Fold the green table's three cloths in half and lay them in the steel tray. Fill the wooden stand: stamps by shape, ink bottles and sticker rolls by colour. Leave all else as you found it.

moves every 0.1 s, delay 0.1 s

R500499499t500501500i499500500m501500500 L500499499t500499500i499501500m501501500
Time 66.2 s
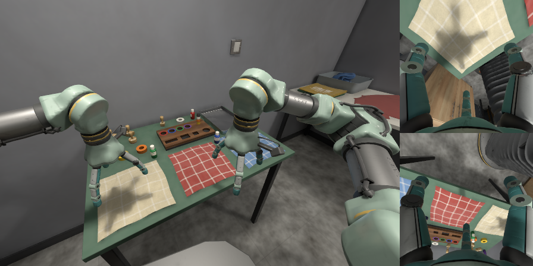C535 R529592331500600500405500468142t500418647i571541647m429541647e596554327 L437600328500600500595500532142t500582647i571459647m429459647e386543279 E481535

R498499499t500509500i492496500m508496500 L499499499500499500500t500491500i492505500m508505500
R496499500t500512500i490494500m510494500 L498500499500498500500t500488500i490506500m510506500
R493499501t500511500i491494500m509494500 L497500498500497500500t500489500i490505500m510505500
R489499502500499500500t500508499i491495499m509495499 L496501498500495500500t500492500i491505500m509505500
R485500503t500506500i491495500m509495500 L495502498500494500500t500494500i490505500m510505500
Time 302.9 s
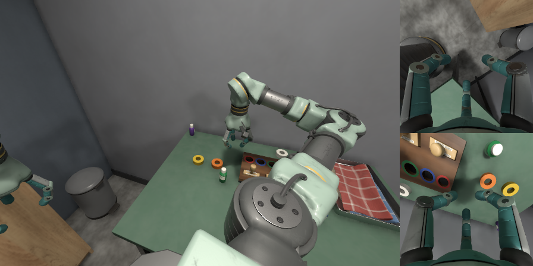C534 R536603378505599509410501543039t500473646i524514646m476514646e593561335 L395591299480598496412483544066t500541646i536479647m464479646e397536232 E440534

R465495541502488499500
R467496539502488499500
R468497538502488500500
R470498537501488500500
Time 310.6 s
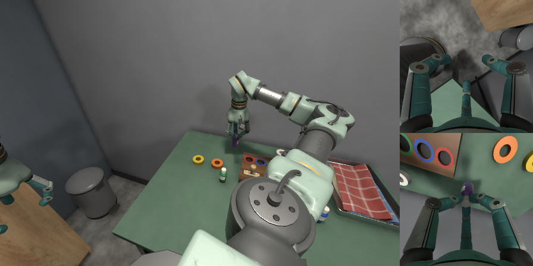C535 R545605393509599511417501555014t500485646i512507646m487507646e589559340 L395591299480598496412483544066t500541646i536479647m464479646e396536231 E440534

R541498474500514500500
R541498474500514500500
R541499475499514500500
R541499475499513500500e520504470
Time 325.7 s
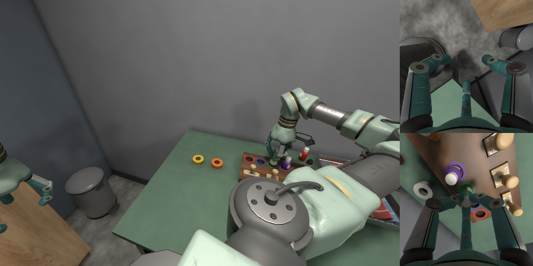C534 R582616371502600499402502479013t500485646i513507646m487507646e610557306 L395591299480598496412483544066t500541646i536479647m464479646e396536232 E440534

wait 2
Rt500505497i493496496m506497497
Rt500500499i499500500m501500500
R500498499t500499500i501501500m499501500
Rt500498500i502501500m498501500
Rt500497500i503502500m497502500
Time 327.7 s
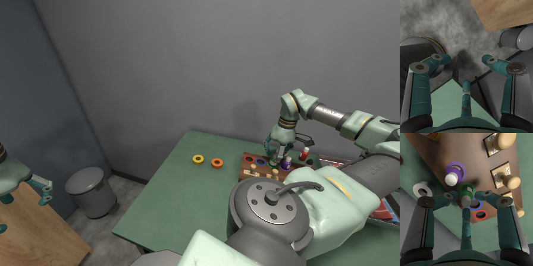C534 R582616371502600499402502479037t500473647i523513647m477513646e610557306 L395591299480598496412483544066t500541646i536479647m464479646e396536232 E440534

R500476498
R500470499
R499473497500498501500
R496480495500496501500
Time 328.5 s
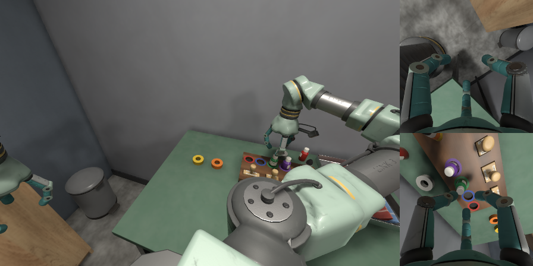C534 R576605367501600500404501473037t500473647i523513647m477513646e610551305 L395591299480598496412483544066t500541646i536479647m464479646e396536232 E440534

R462494471500494500500e501504500
R457495467500494500500e498506506
R454496465500494501500
R454497466500495501500
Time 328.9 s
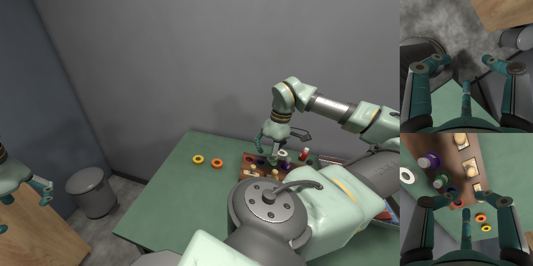C534 R563603357501600501406501466037t500473647i523513647m477513646e610553306 L395591299480598496412483544066t500541646i536479647m464479646e396536232 E440534

R462498471500496501500
R471498478499497501500
R483498486
hold
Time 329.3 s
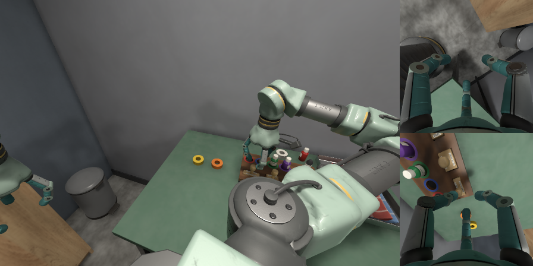C534 R552603350500600500407500463037t500473647i523513647m477513646e609554309 L395591300480598496412483544066t500541646i536479647m464479646e397536232 E440534

hold
R500499498
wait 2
B496500495
B484502483
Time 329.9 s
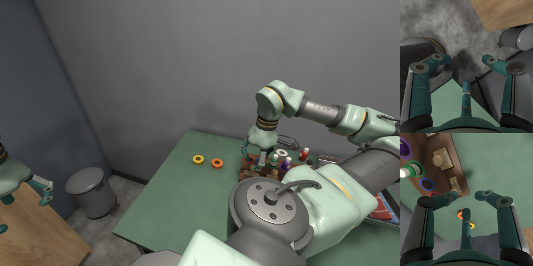C534 R551603349500600500407500462037t500473647i523513647m477513646e609555309 L395591299480598496412483544066t500541646i536479647m464479646e397536232 E440534

B468504466
B455506452
B449506447
B452506450
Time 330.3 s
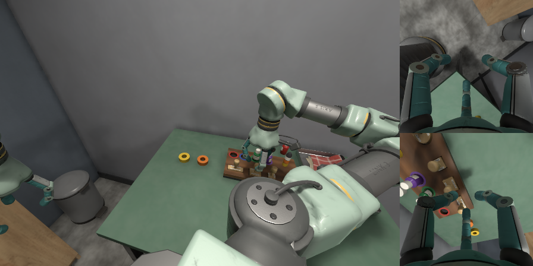C535 R553603348500600499407500462037t500473647i523514647m477513646e611555307 L397592299480598496412484544066t500541646i536479647m464479646e398536230 E440534

B463504460
B479502477
hold
hold
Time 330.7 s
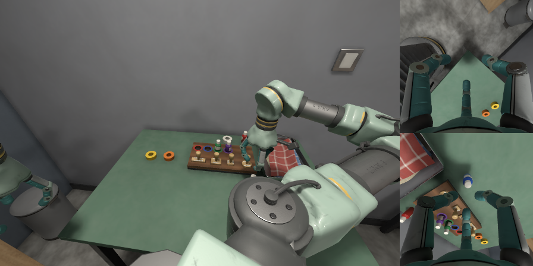C534 R550603350499600500407499462037t500473647i523514647m477513646e605555312 L394590300479598497412483544066t500541646i536479647m464479646e394537233 E440534

R498499501500500499500
hold
hold
hold
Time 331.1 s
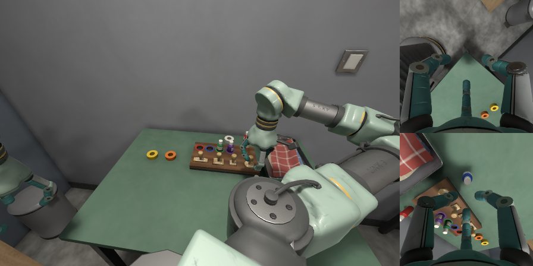C535 R552603349500600500407500462037t500473647i523514647m477513646e609554309 L395592299480598496412484544066t500541646i536479647m464479646e397536231 E440534

hold
R498499500
hold
hold
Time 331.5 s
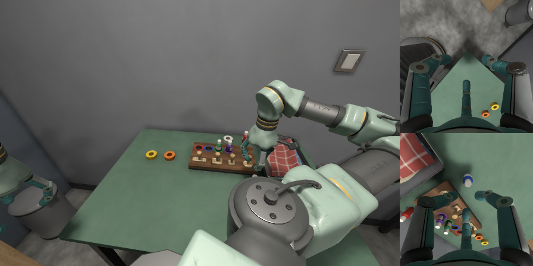C534 R551603349500600500407500462037t500473647i523514647m477513646e608555310 L395591300480598496412483544066t500541646i536479647m464479646e396536232 E440534

hold
hold
hold
R504514494
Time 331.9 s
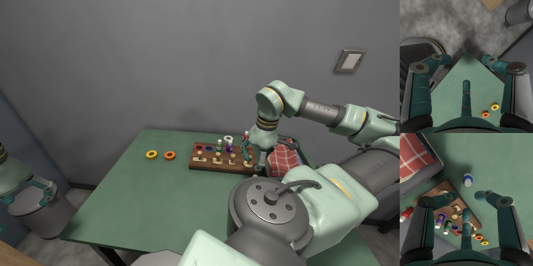C534 R551603349500600500407500462037t500473647i523514647m477513646e608555310 L395591300480598496412483544066t500541646i536479647m464479646e396536232 E440534

R508530489
R508544489
R505546492
R502533496e501520497
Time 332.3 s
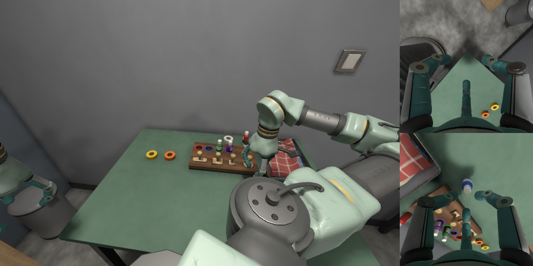C534 R553613347500600500407500462037t500473647i523514647m477513646e610560305 L395591300480598496412483544066t500541646i536479647m464479646e396536232 E440534

Re500513500
hold
hold
hold
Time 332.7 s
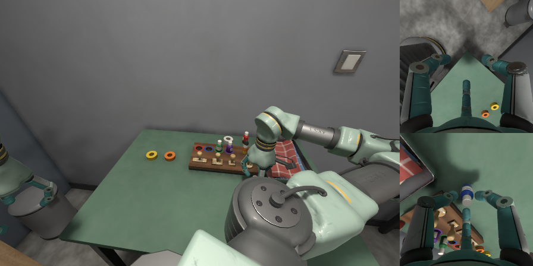C534 R553620346500600500407500462037t500473647i523514647m477513646e610563305 L395592299480598496412483544066t500541646i536479647m464479646e396536232 E440534

hold
R501499498t500509500i493496500m506496501
R501500497t500512500i490494500m510494501
Rt500506500i490494500m510494500
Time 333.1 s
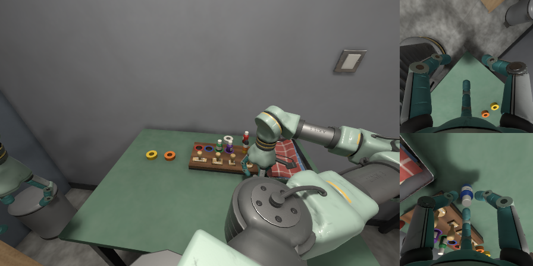C534 R553620346500600500407500462030t500478647i520512647m479512647e610563305 L395591300480598496412483544066t500541646i536479647m464479646e396536232 E440534

R501499498t500505499i495497499m506497499
Rt500504499i497498499m504498498
Rt500508497i493496496m508496496
Rt500511495i488493493m512493493
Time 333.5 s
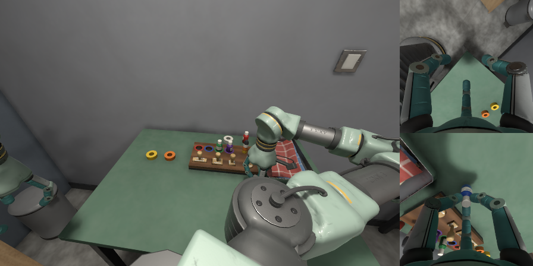C534 R554620346500600500407500462016t500484647i514508647m486508647e611563304 L395591300480598496412483544066t500541646i536479647m464479646e396536232 E440534

Rt500511495i486492492m513492492
hold
hold
hold
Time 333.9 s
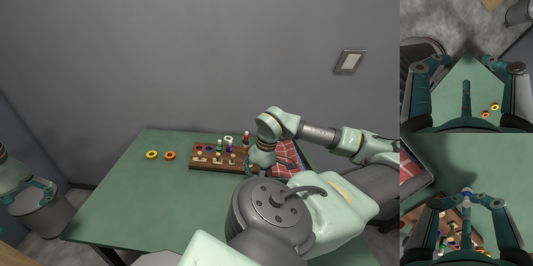C534 R554620346500600500407500462013t500486646i513508646m487507646e611563304 L395591300480598496412483544066t500541646i536479647m464479646e396536232 E440534

R500495499
R500491499
R500486499
R500481499500500499500
R500476499
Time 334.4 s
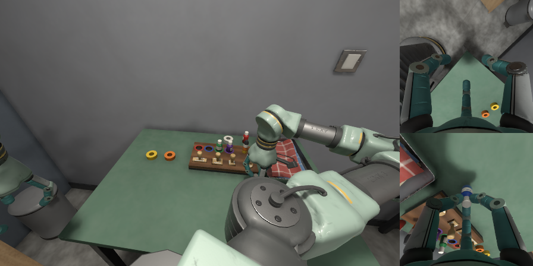C534 R554618346500600500407500462013t500486646i513508646m487507646e611562304 L395591300480598496412483544066t500541646i536479647m464479646e396536232 E440534

R499471500
R496466504
R491462508
R484461514
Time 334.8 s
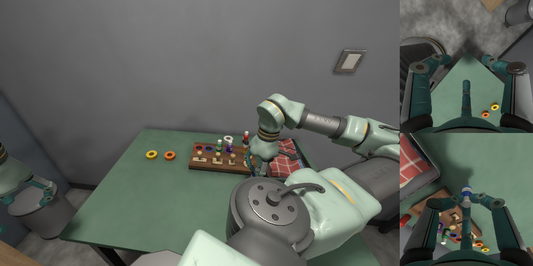C534 R553608347501600500407501462013t500486646i513508646m487507646e609556308 L395591300480598496412483544066t500541646i536479647m464479646e396536232 E440534

R478463518
R475472522e479488540
R474481523e478495540
R473490525500500500500i487493493m512494494
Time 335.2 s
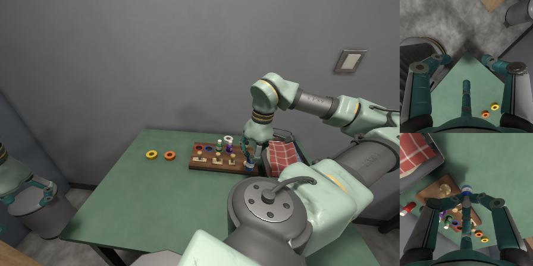C534 R547598352501600500407501462013t500486646i513508646m487507646e605551316 L395591300480598496412483544066t500541646i536479647m464479646e396536232 E440534

R472494527
R470496530
R469496532
R469497533500500500500
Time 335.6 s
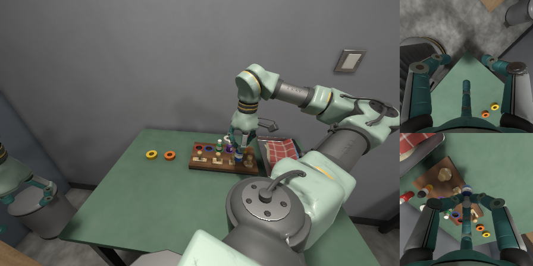C534 R538595362501600499407501462013t500486646i513508646m487508646e597550329 L395591299480598496412483544066t500541646i536479647m464479646e396536232 E440534

R469497534
R470498534
R470498535
R472499535
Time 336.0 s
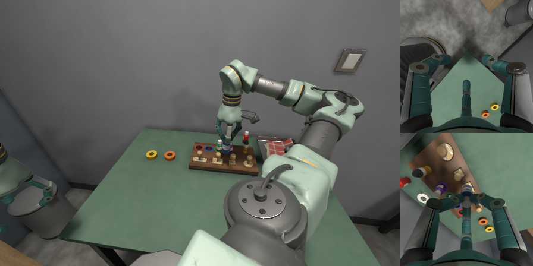C534 R527595373501600499407501462013t500486646i513508646m487508646e587550341 L395591299480598496412483544066t500541646i536479647m464479646e397536231 E440534

R474500536
R476504537
R478510538
R483516534
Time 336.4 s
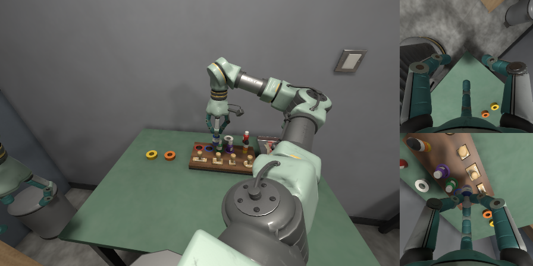C535 R518595386501600499407501462013t500486646i513508646m487508646e576552350 L395591299480598496412483544066t500541646i536479647m464479646e397536231 E440534

R489520528
R495524519
R499527511
R501526505
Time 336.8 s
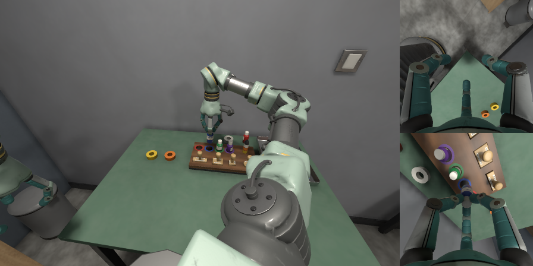C535 R514602396501600499407501462013t500486646i513508646m487508646e569556355 L395591299480598496412483544066t500541646i536479647m464479646e397536231 E440534

R501522502
R501516500
R500511499
R500505498t500510495i487494493m513494493
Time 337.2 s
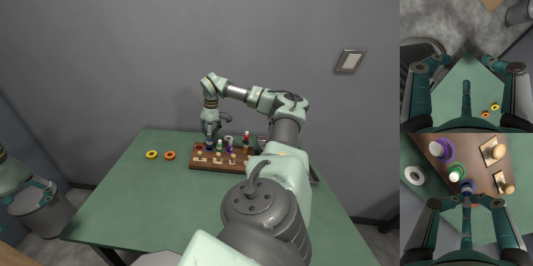C535 R514611398501600499407501462013t500486646i513508646m487508646e569557355 L395591299480598496412483544066t500541646i536479647m464479646e397536231 E440534

hold
hold
hold
R501499498
R501500498
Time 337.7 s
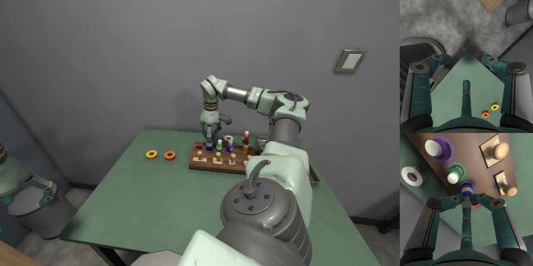C535 R514612398501600499407501462013t500486646i513508646m487508646e569556355 L395591299480598496412483544066t500541646i536479647m464479646e397536231 E440534

R501501498
R500502498
R500502499
R500503499
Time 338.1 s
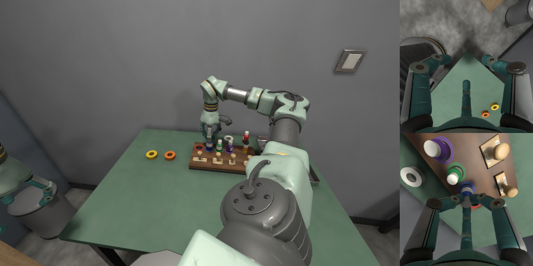C535 R514613398501600499407501462013t500486646i513508646m487508646e569556355 L395591299480598496412483544066t500541646i536479647m464479646e397536231 E440534

R501504499
R501505498
R501505498
R500505498
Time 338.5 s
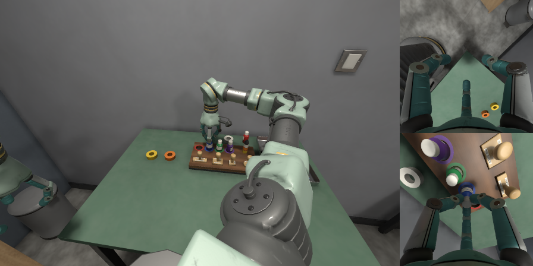C535 R514615398501600499407501462013t500486646i513508646m487508646e569556355 L395591299480598496412483544066t500541646i536479647m464479646e397536231 E440534

R500503499
R500501499
hold
hold
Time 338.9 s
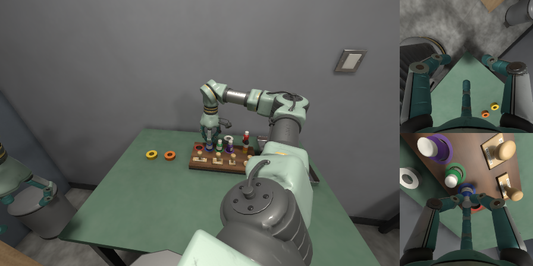C535 R514617398501600499407501462013t500486646i513508646m487508646e569557355 L395591299480598496412483544066t500541646i536479647m464479646e397536231 E440534

hold
Rt500505498i493497497m507497497
Rt500499500i499500500m501500500
Rt500498500i501501500m499501500
Rt500497500i502501500m498501500
Rt500497499i503502499m497502499
Rt500492500i507504500m493504500
